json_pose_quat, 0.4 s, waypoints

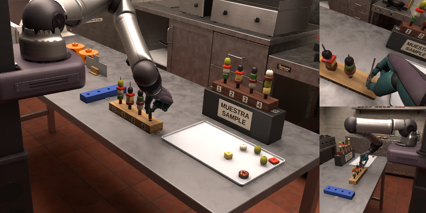R 407 -42 74, -5 39 -92, 99 11 -1, 2, tips 16 34 124, 17 56 126, 6 45 62, -10 43 56, -22 42 51. Base. Camera -319 -1090 657, 54 74 -41, 82 -57 5
{"arm": {"position": [0.407, -0.042, 0.074], "rotation": [0.152, -0.654, -0.729, -0.131], "gripper": 0.002, "thumb": [0.016, 0.034, 0.124], "index": [0.017, 0.056, 0.126], "middle": [0.006, 0.045, 0.062], "ring": [-0.010, 0.043, 0.056], "little": [-0.022, 0.042, 0.051]}, "base": [0.000, 0.000, 0.000]}

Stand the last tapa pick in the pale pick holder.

{"arm": {"position": [0.409, -0.045, 0.067], "rotation": [0.181, -0.653, -0.723, -0.137], "gripper": 0.000, "thumb": [0.017, 0.042, 0.122], "index": [0.018, 0.046, 0.123], "ring": [-0.011, 0.043, 0.055]}}
